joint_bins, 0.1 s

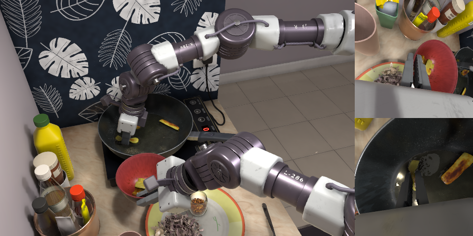R joints 95 19 -125 35 -62 20 135, 718 -341 58, 23 -9 -97, -37 -93 0, 9. L joints 88 8 -96 73 -44 -28 141, 723 -76 122, 66 -32 -68, -18 -95 27, 6. Torso joints 695. Camera 749 381 761, -20 -73 -65, -96 27 -1

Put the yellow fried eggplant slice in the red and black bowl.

128 128 128 128 128 128 128 21 128 128 128 128 128 128 128 1 128
